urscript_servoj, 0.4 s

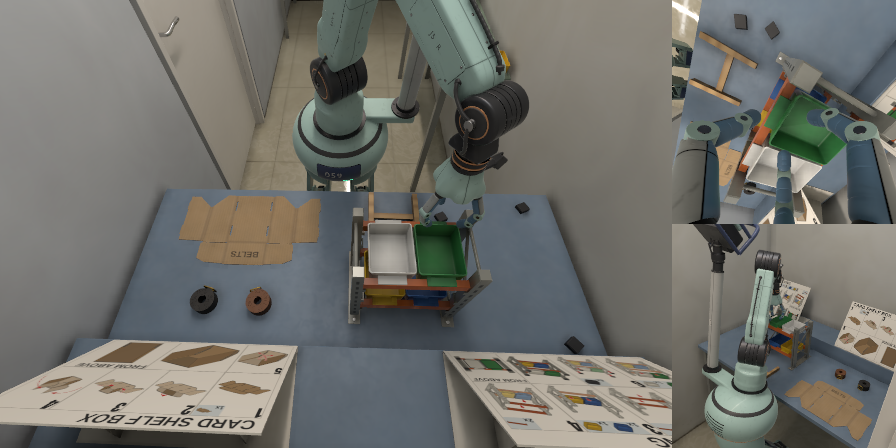R joints -34 9 105 -8 57 39, 371 235 281, 4 0 -100, 100 -2 4, 60, tips 0 -38 147, 33 19 147, -33 19 147. Torso joints 249. Base. Camera 738 30 842, -52 -3 -86, -3 100 -2
servoj([-0.5855, 0.1522, 1.8357, -0.1356, 0.9886, 0.6720])
rq_move(147)
set_thumb([0.000, -0.038, 0.147])
set_index([0.033, 0.019, 0.147])
set_middle([-0.033, 0.019, 0.147])
set_torso([0.249])
set_base([0.000, 0.000, 0.0000])

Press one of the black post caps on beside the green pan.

servoj([-0.7934, 0.1644, 1.7940, -0.1415, 1.0687, 1.1837])
set_index([0.034, 0.019, 0.147])
set_middle([-0.033, 0.020, 0.147])
